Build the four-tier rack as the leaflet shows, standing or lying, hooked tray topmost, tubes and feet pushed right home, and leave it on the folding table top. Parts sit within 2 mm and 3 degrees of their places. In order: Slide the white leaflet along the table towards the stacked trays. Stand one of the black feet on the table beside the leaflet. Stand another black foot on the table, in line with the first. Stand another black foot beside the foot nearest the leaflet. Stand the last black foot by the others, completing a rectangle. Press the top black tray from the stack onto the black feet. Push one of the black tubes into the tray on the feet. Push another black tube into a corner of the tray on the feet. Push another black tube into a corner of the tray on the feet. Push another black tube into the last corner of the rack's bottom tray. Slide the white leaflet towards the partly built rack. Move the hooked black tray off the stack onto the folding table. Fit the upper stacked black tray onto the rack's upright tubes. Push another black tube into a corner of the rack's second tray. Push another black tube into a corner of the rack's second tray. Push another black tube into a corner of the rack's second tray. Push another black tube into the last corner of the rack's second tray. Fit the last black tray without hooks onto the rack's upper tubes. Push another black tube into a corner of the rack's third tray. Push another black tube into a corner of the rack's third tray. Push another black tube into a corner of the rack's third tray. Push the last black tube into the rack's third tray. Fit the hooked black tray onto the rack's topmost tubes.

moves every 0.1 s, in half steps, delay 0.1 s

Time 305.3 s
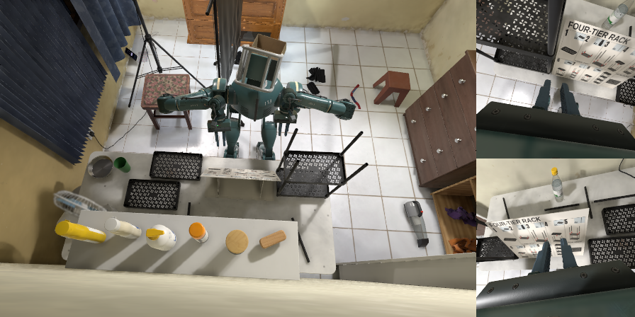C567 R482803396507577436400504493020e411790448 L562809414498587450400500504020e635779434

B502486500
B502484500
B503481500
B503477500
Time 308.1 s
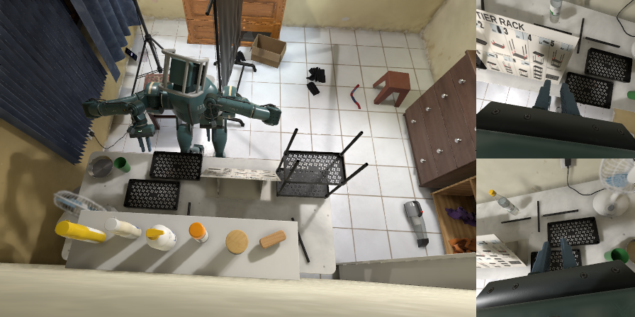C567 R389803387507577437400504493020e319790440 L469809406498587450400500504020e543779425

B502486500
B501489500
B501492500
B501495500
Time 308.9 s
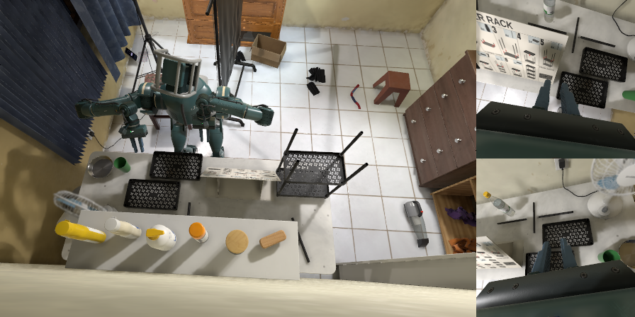C567 R382803387507577437400504493020e312790439 L462809405498587450400500504020e535779424

hold
R486522488503502501500 L486520488
R471544476504502501500 L470540472
R459564465504504501500 L459558459
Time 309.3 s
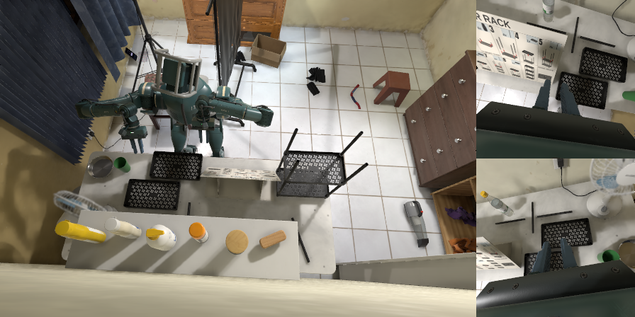C567 R380806385506578437400503494020e311791439 L460812403498587450400500504020e534779423

R455574460504504501500 L452566455
R453578459504504501500 L451570453
R450578457504504501500 L449570454
R451578459505502503500 L449572454
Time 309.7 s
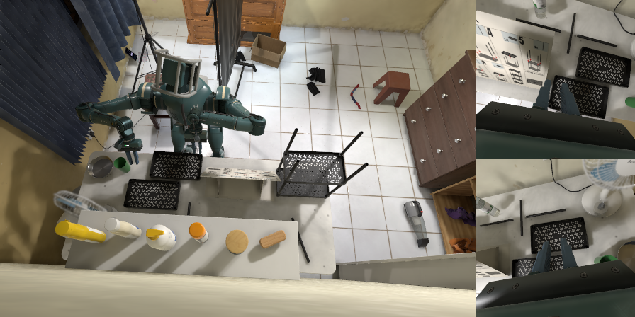C567 R370822376504580440400503497020e306801442 L449826393498587450400500504020e526783414

R453578459505502503500e487530517 L450572451e453526461
R453578459504504501500e490524514 L451570453e453528465
R453578461504504501500 L451572453e453532465
R453578461504504501500 L451572453
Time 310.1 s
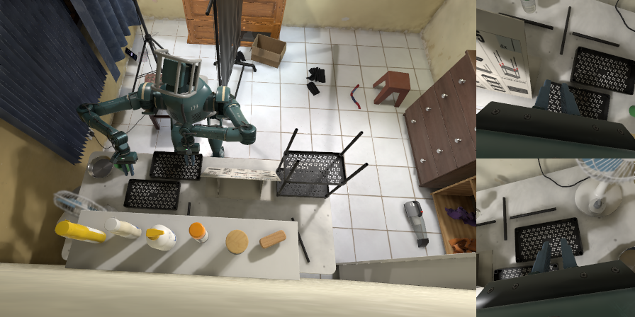C567 R359840367502582443400502499020e303809446 L438842383498587450400500504020e515789405

R455578460504504501500 L452572455
R456580462504504501500 L452574457
R457582464504502501500 L453574454
R458580463504502501500 L454576456
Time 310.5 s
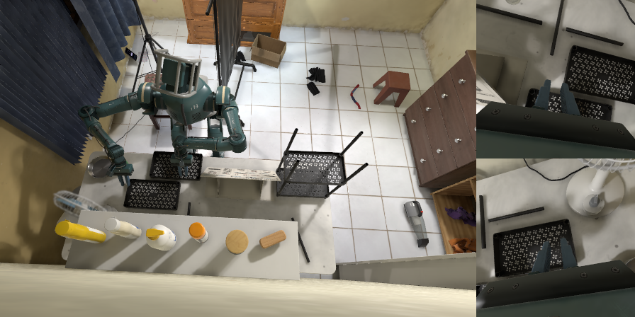C567 R349857359500585447400501502020e302814446 L427859373498587450400501504020e503798398

R459582465503504501500 L457578459e453542484
R465578469503504501500 L463574464e458540488
R473570475503502501500 L469566470e468540492
R484554484503502501500 L481552481e477532495
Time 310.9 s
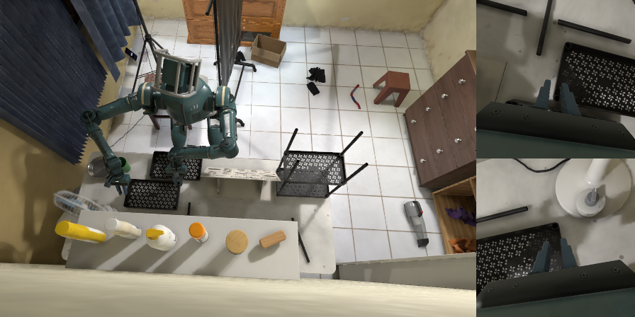C567 R340875352498586449400501504020e303819443 L419875365498587450400500504020e493807394

R491536492 L491536490e489520497
R497520497 L496522495
R500510500 L497510499
hold
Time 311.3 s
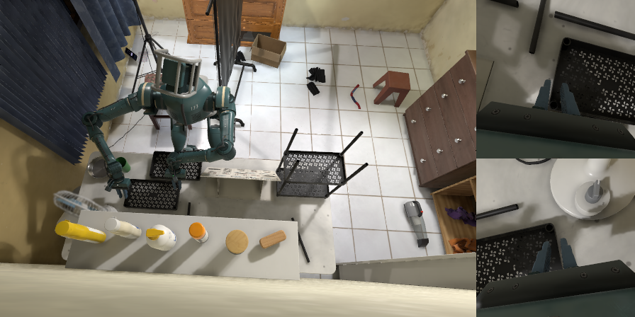C567 R339882350498587450400500505020e304822441 L417882363498587450400500504020e489812394

L500500500
hold
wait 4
L502500499
hold
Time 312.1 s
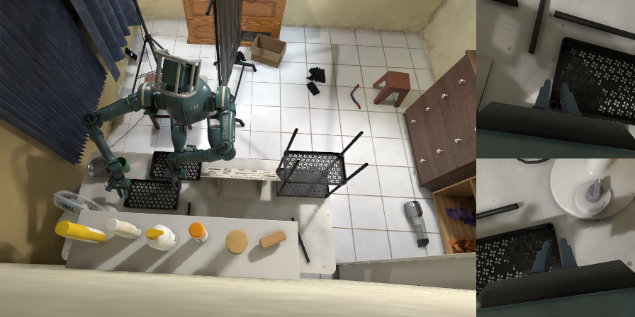C567 R339882350498587450400500505020e304822441 L417882363498587450400500504020e489813394

hold
hold
R497510497 L501512497
R496520495 L503524495
R499530496 L501532496
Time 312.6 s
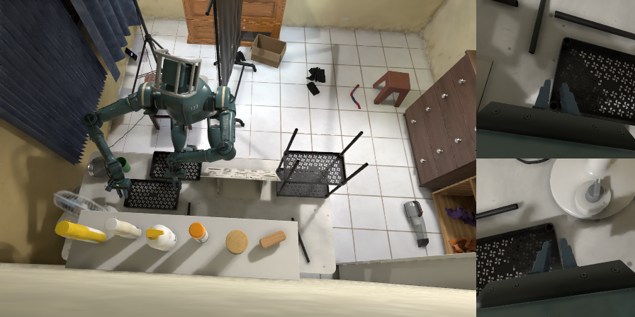C567 R338883350498586450400500505020e304822441 L417883362498587450400500504020e489813393

R499532498500502500500 L499534498
R500528500e504500492 L500530500
R500520500e503496495 L500520500
R500510500e500500500 L500510500
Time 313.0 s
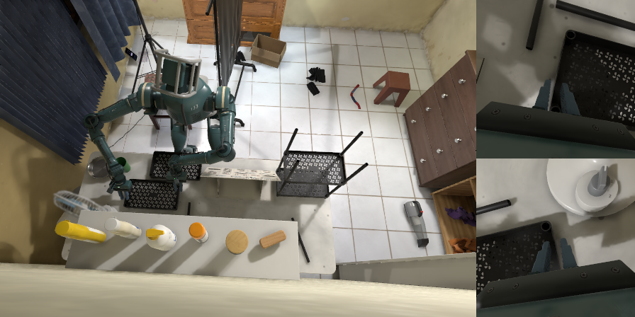C567 R338890349497587450400500506020e305824440 L417890362498587450400500504020e488818393

Re500502500
hold
R500498500500500500480 L502498499500500500480
hold
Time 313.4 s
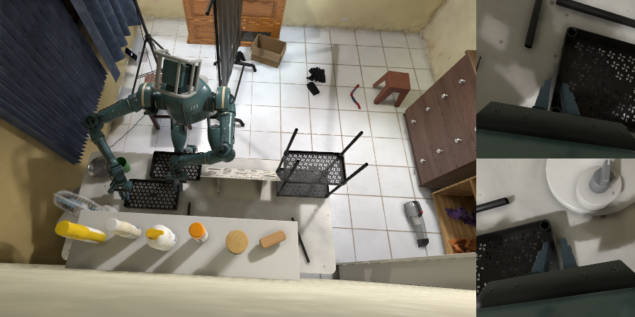C567 R338891349497587450400500506020e305824440 L417892362498587450400500504020e488819393

L500500500
hold
hold
hold
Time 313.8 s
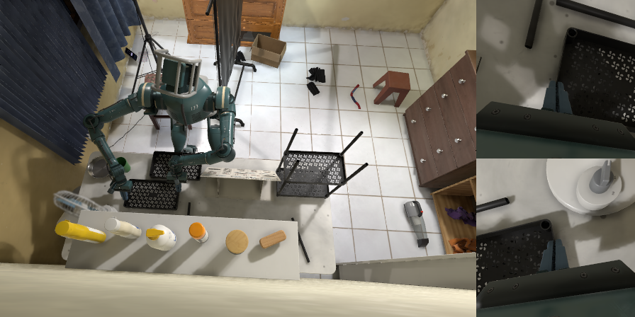C567 R338891349497587450400500506003e305824440 L417891362498587450400500504003e488818393

R500462500 L500464500
R501426502 L503428501e511452503
R509416508 L509416508
R517424513 L518424515500500500500
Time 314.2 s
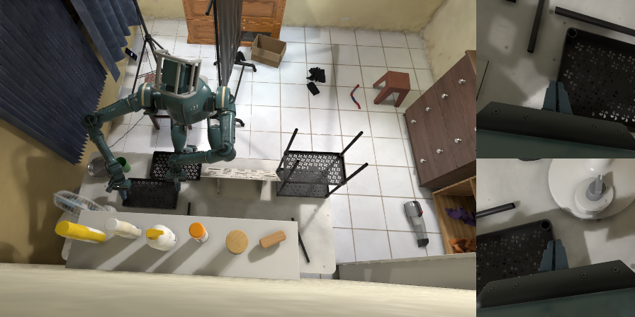C567 R338883349497587450400500505002e304821441 L417884362498587450400500505002e490814393

R526420521 L528420522
R535414529 L537414528e542448514
R540412531 L542412532e546444519
R542414532 L545414534e549450522
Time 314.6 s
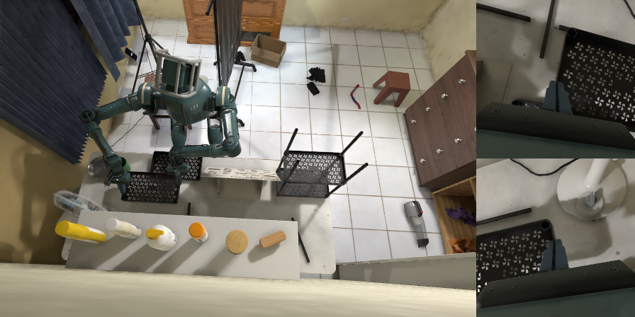C567 R344865354497586450400500505002e303817443 L423866367497586450400500505002e497803396

R545414534502500499500 L549416534e552456525
R547416535 L551418534e554458529
R549418534 L554420535e553460533
R551420534 L555422534e554466535
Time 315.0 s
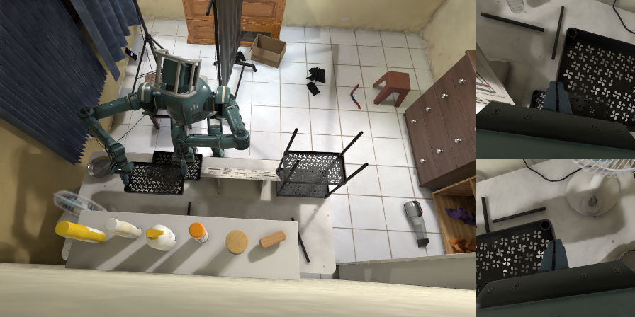C567 R354846361498587450400500505002e304810442 L433847374497586450400499505002e509793401

R553422533501500502500 L557422534e555468539
R555424533 L559424533e554470543
R559424533 L564426534
R561426533 L566428535
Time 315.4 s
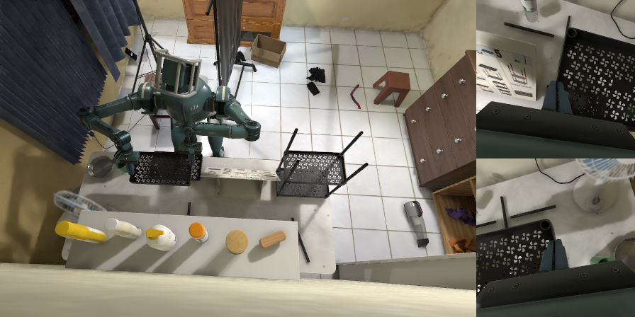C567 R367829369497587450400500505002e309802437 L445829382497586450400499505002e521785410

R566430533 L570430534501498497500
R567432533 L572432533
R571436531e551442475 L576436532
R575440530500500500500 L580440531
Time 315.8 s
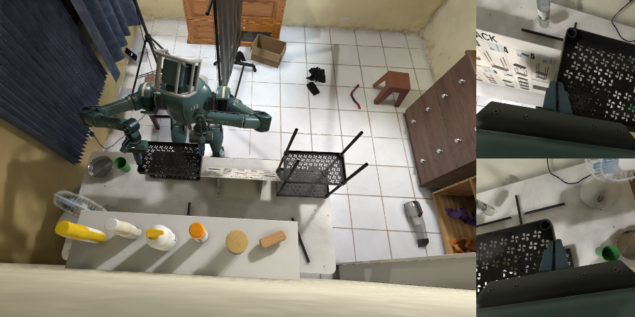C567 R381813376497587450400500505002e318792429 L460814390497586450400499505002e534783420

R580448526 L585448529
R583456523e568442484 L588456524
R582470519e568440495 L588470518
R578484512e565456491 L583484515
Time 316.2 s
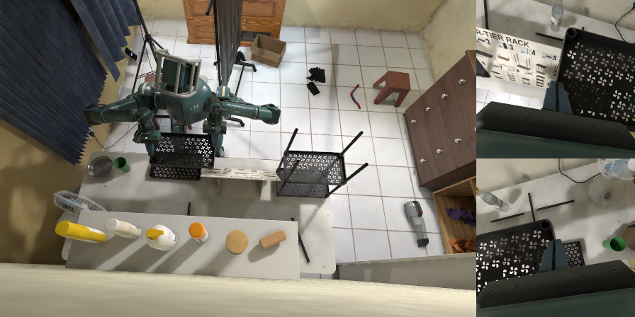C567 R399801382498587450400500505002e332779425 L477802396497586450400499505002e546786432

R563498505e553476487 L568496507
R542506499e536490488 L548506499
R520506498500500500500e518496492 L525506498
L510502499
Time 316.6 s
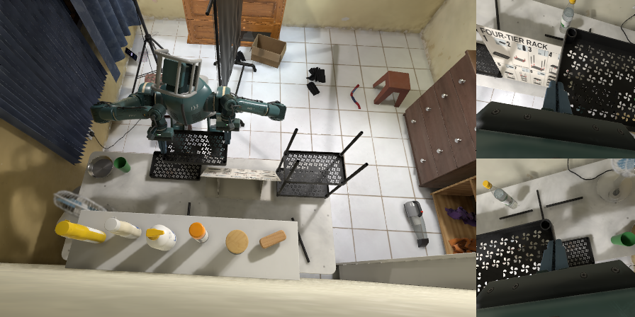C567 R413800384498587450400500505002e343772422 L491801398497586450400499505002e554794440

hold
hold
hold
R497496497 L503494497
R497486497e498486501 L501486497e498482501
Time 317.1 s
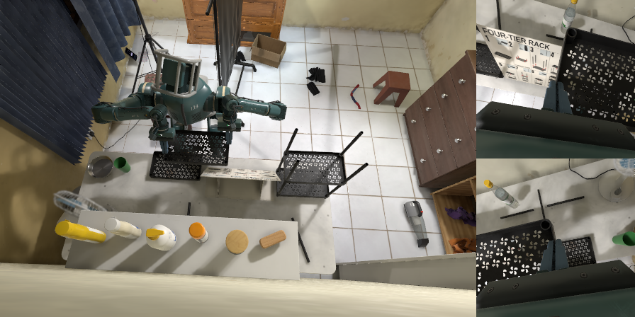C567 R414800384498587450400500504002e344772422 L492801398497586450400499505002e555794441

R497476499e498474501 L502476499e501470502
R497468499e498464501 L502466499e500462500
R497460497e500460500 L504460499e499458498
R497450497e500456500 L503450497502498499500e497452497
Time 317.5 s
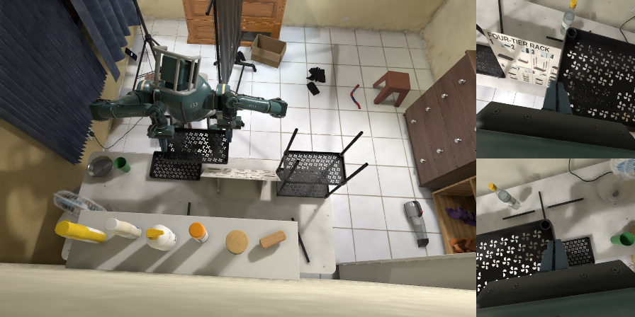C567 R414794384498587450400500504002e344767422 L492794398497586450400500505002e555789441

R497448499e503456501 L503446497e496452495
R497454499e501458502 L504454499e497456497
R497462497e498462501 L502464499e499460498
R497462497e498462501 L501464497e499460498
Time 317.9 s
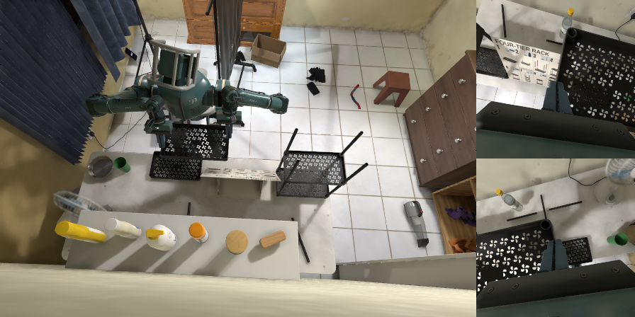C567 R414783384498587451400500504002e345757422 L493784398497586450400499505002e554779441

R497464497e498462501 L501462497e499460498
R497462497e498462501 L501460497e499458498
R497462497e497462499 L501462497e499460498
R497460497e500460500 L502460499e499460498
